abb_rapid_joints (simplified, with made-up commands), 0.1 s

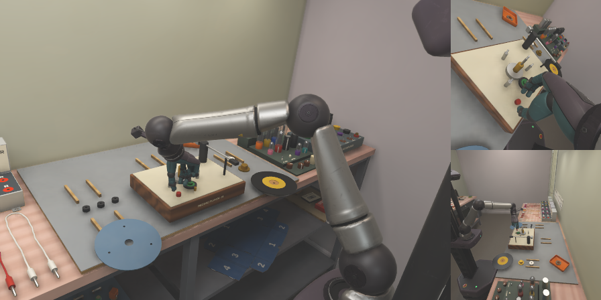R joints 0 40 41 74 120 -90 -64, 595 121 117, 0 0 -100, 34 -94 0, 29, tips 15 24 124, 23 68 125, 6 68 125, -10 40 65, -21 39 59. Torso joints 592. Base. Camera -115 644 637, 65 -64 -41, -66 -74 11
MoveAbsJ [-0.1,39.9,41.0,74.3,119.8,-90.2,-64.3], v10, fine, tool0;
g_MoveTo 29.1;
Set_thumb [15.1,23.7,124.0];
Set_index [23.5,68.0,125.4];
Set_middle [5.9,67.7,125.3];
Set_ring [-9.7,40.2,65.4];
Set_little [-20.8,38.8,59.4];
Set_torso [591.6];
Set_base [0.0,0.0,0.0];

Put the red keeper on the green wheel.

MoveAbsJ [-0.1,40.2,40.9,74.7,119.6,-89.7,-63.8], v30, fine, tool0;
g_MoveTo 28.3;
Set_thumb [15.0,24.8,123.9];
Set_index [23.4,67.8,125.1];
Set_middle [5.9,67.9,125.0];
Set_ring [-9.8,40.0,65.4];
Set_little [-21.3,38.7,59.5];
